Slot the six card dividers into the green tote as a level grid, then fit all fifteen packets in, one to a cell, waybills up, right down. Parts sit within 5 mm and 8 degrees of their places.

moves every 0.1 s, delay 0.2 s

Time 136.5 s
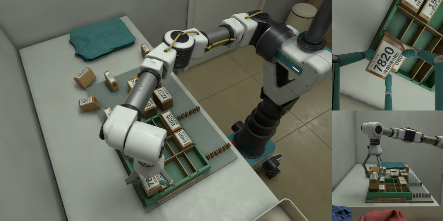C555 R488677313495599509586500551065t500463700i534521699m467522699e510613394

hold
hold
R502504500
R502509500
R503510499
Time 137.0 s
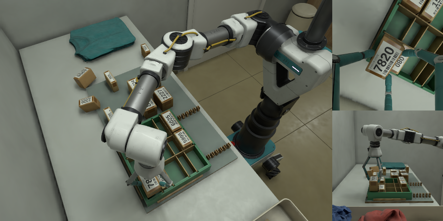C555 R487680313494599508586501551065t500463700i534521699m467522699e509614394

R503507498
R503506498
R502507499499500500500
R500511503497500498500
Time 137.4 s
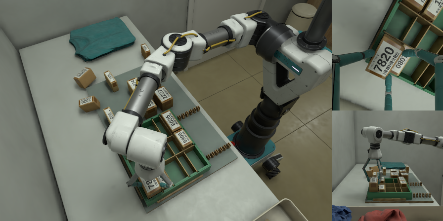C555 R488683312494599508586501551065t500463700i534521699m467522699e509616394

R498515506494500496500
R498517507493500496500
R498518506493500496500
R500513504
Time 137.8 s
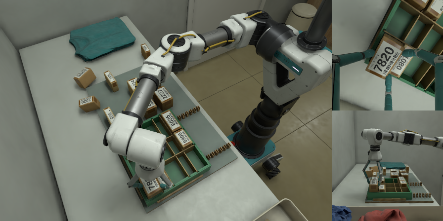C555 R488686313496600506586500551065t500463700i534521699m467522699e507618396

hold
hold
hold
Rt500503499i498496500m500495500
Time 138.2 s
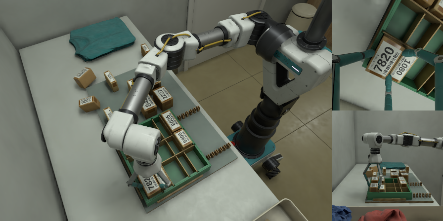C555 R487691314500600500586500551065t500463700i534521699m467522699e504622402

Rt500505499i497494501m501493501
R501500500t500507499i497492501m501491501
Rt500512498i496490500m503489500
Rt500516497i495488499m505488499
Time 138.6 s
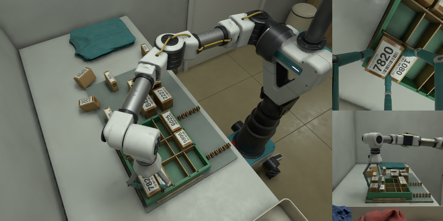C555 R487691314500600500586500551067t500460700i534521700m466521700e504622402

Rt500520496i494487498m506487498
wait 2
Rt500502500i500499500m501499500
Rt500499500i500500501m500500501
Rt500499500i501500500m499500500
Rt500499500i502500500m498500500
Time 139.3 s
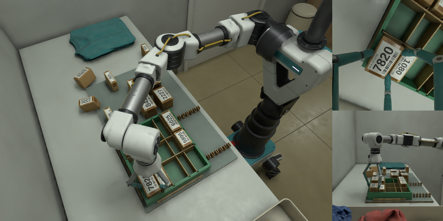C555 R487691314500600500586500551067t500460700i534521700m465521700e504622402

Rt500499500i503501500m497501500
R501500500t500498500i504501500m496501500
Rt500492500i510505500m490505500
Rt500488499i516508499m485508499
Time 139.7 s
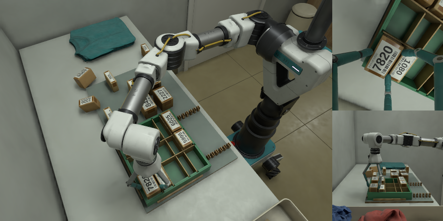C555 R487691314500600500586500551070t500457700i534521700m465521700e504622402

Rt500491500i516508499m485508499
Rt500496500i513506499m488506499
Ri505502499m498501500
Ri497498500m504498500
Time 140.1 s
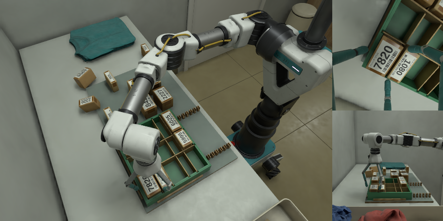C555 R487691314500600500586500551100t500446700i550529699m450529699e504622402

Ri494497500
Rm504498500
Ri497499500
hold
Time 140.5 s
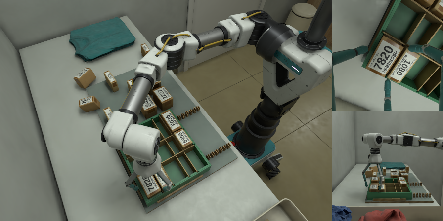C555 R487691314500600500586500551098t500446700i549528699m452528699e504622402

hold
R501497500
R501490502
R501479507
R500475520
R499478539
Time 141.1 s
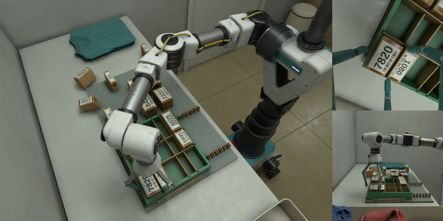C555 R487690314500600500586500551096t500446700i547528699m453527699e504622402

R497486561
R495493579
R494497590
R494498594
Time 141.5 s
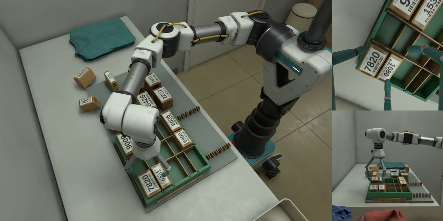C555 R486684327499600500586501551096t500446700i547528699m453527699e499618413

R495499596
R495499596e499504591
R495499596e506504590
R495499596501501499500e514503590
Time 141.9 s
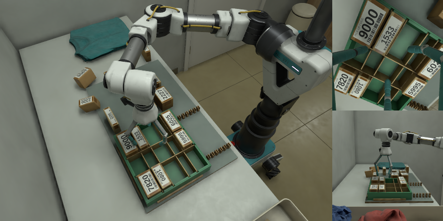C555 R483683357499600499586502551096t500446700i547528699m453527699e493619442

R496500593e520506586
R496503589
R497508575
R498513556
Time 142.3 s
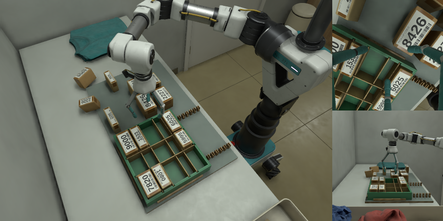C555 R480684391499600499587501550096t500446700i547528699m453527699e498620478

R499512535
R500508517
R501503507
hold
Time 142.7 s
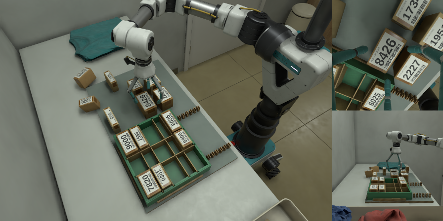C555 R479687405500600499587501550096t500446700i547528699m453527699e503623490

R501499500501500500500
hold
R501500499
R501507499
R502514499
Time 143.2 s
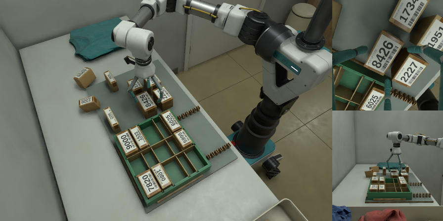C555 R479688407500600500587500550096t500446700i547528699m453527699e503624491

R502517499
R502516499
R502510500
R501505500500499500500
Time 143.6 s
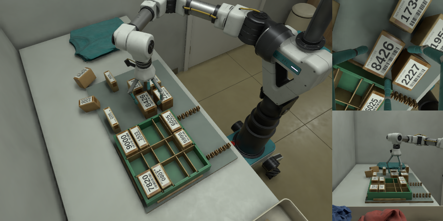C555 R479692406500600500587500550096t500446700i547528699m453527699e503625491

hold
hold
R502499499500500500500
hold
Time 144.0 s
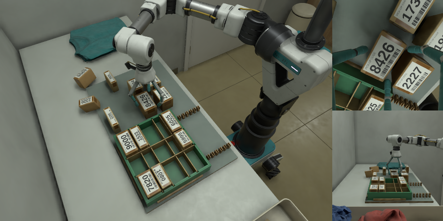C555 R479695406500600500586500551096t500446700i547528699m453527699e503626492

Rt500514499i490494500m510494500
hold
R501498500t500511500
Rt500511500i494496500m506496500
Rt500516500i492493501m508494500
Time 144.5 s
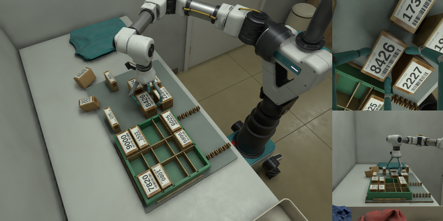C555 R479695406500600500586500550081t500454699i541524699m459524699e503626492

Rt500520499i490491501m510492500
Rt500522498i488487500m512488499
Rt500523496i486484498m514485498
Ri486482496m514482496
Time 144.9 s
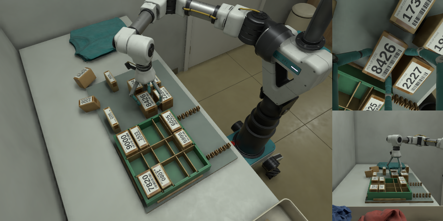C555 R479694406500600500586500550077t500457701i539525701m461525700e503626492

hold
hold
R501490499
R501478499
R501461499
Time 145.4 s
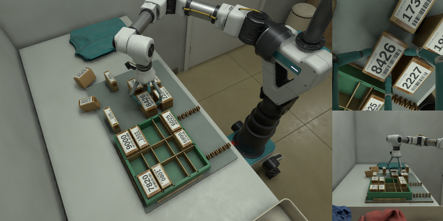C555 R479694406500600500586500550075t500457701i538523700m463523700e503626492

R502450499
R502450500e500484497
R502457500e500483496
R502472500e500489497
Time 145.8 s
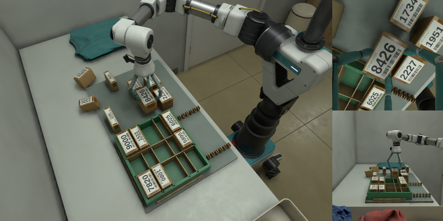C555 R479683406500600500586500550075t500457701i538523700m463523700e503623491

hold
hold
hold
hold
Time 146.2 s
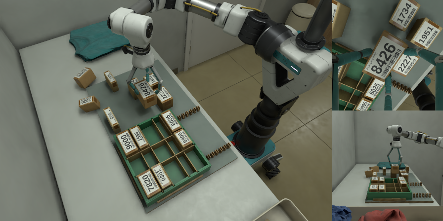C555 R479675406500600500586500550075t500457701i538523700m463523700e503619490

hold
hold
R501498499
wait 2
R503492491
R505487480499500500500
R508484459498500499500
R511487441497500498500
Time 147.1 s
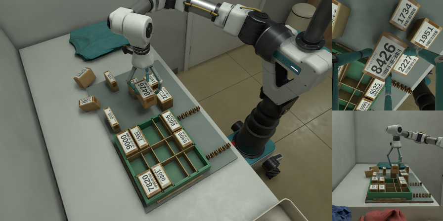C555 R479675406500600500586500550075t500457701i538523700m463523700e503619489

R514491425496500498500
R515495419495499498500e482494439
R514497428496499498500e487495447
R512501444
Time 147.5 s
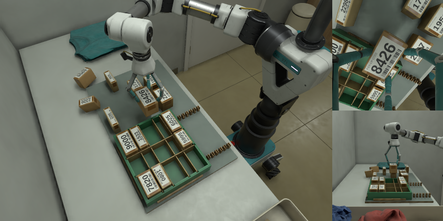C555 R482671390502600498586499550075t500457701i538523700m463523700e498617476

R508509466498500499500
R505519483498500500500
R502523494
R502522499
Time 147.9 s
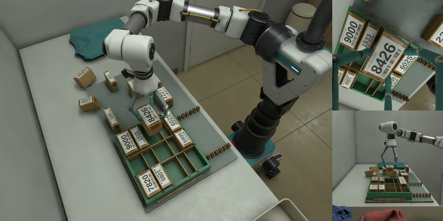C555 R486672369504600495586499551075t500457701i538523700m463523700e494616460

R502514500
R502507500
hold
hold
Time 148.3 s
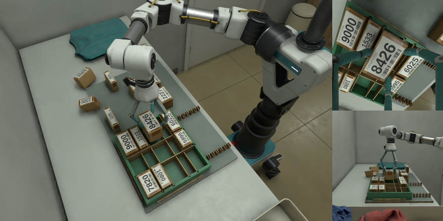C555 R486679368504600494586500551075t500457701i538523700m463523700e494619460

hold
R501504499
R501509499
R501510500
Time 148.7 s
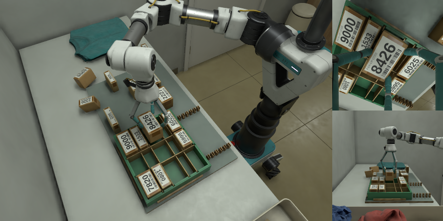C555 R486679368504600493586500551075t500457701i538523700m463523700e494619461

R500507502
R500505502
R501506501
R503510497503500502500
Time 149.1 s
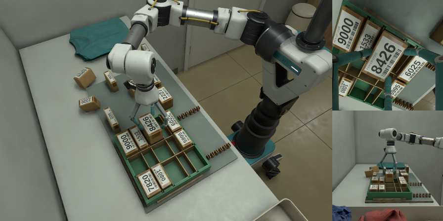C555 R486683368504600493586500551075t500457701i538523700m463523700e493620461

R504514494505500503500
R505515493506500504500
R505514494506500503500
R503512497
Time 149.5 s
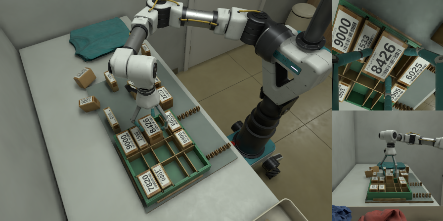C555 R486686368502600496586500551075t500457701i538523700m463523700e493621459

R503510499
hold
hold
R501499500
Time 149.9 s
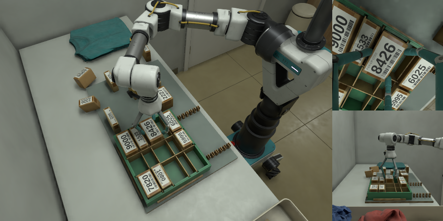C555 R486691367500600501586499551075t500457701i538523700m463523700e493622455

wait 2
Rt500502500i499499500m500499500
Rt500501500i500500501m500500501
R501496499t500499500i501500500m499500500
R501493500t500499500i501500500m499500500
R502485502t500498499i502500499m498500499
R504477507t500498500i503500500
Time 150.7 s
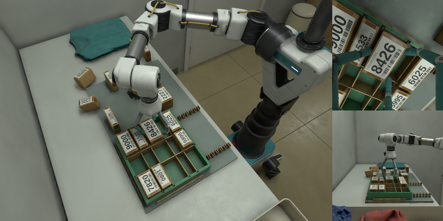C555 R486691367500600501586499551079t500455701i539525701m461525701e493622455

R507479520t500492499i507503499m493503499
R511485535t500489500i509504500m491504500
R515492553500499500500t500492499i507503499e511498554
R518496566m496501500
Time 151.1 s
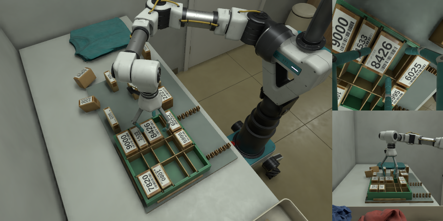C555 R487686371500600501586500551089t500449700i544527700m457526700e493620460

R521498573
R522499576
R521501573
R520503567500499500500
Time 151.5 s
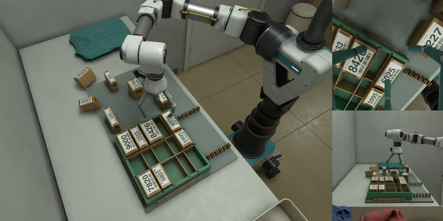C555 R492684391500600500586500552100t500443700i549529700m451528700e499621483

R516507553
R512509537
R507507520501500499500
hold
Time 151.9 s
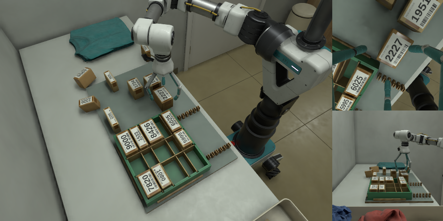C555 R497686410499600499585501552101t500443700i549529700m451528700e507623498

hold
R502499500
R502499500
hold
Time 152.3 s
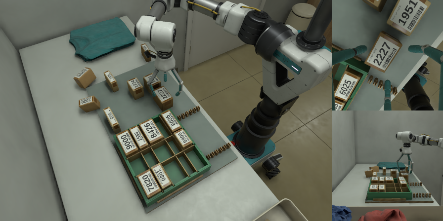C555 R498688416500600500585500552101t500443700i549529700m451528700e510625503

R501503500
R501510500
R501515499
R501517499
R502513500
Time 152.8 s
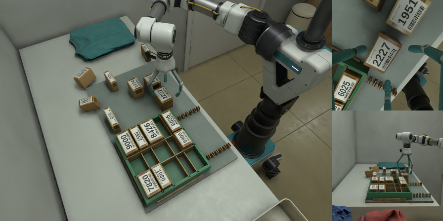C555 R498690416500600500585500552101t500443700i549529700m451528700e510625503

hold
hold
hold
R501499499
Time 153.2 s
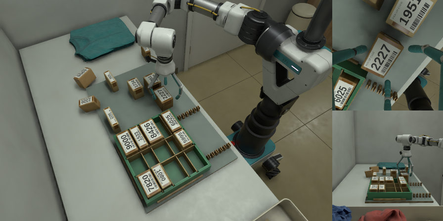C555 R499694416500600500585500552101t500443700i549529700m451528700e510627503

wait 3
Rt500514500i484490500m516491500
hold
hold
Rt500510500i494496500m507496500
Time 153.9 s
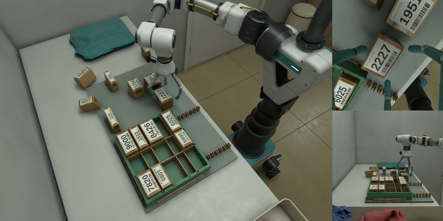C555 R498694416500600500585500552084t500450700i541524700m458524700e510627503

Rt500514499i491494499m509493499
Rt500519498i489491498m511490498
Rt500521497i486488497m512487497
Rt500523496i486485497m514484496
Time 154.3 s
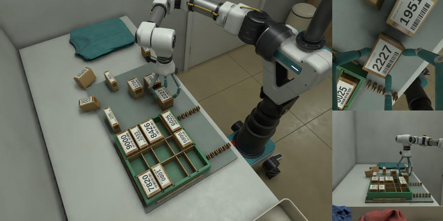C555 R498694416500600500585500552073t500454700i535522700m465522700e510627503

Rt500524496i485482496m515481496
Rt500525495i484480495m516479495
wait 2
R501489499
R501478499
R501461499
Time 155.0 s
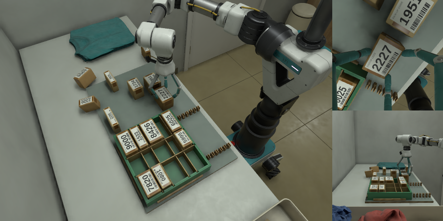C555 R498694416500600500585500552070t500455700i533521699m466521700e510627503

R502451500e500485498
R502451500
R502458500
R502473499
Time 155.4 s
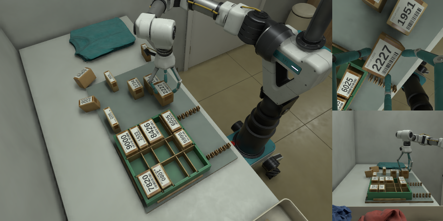C555 R498681416500600500585500552070t500455700i533521699m466520700e510623502

R501485499
hold
hold
hold
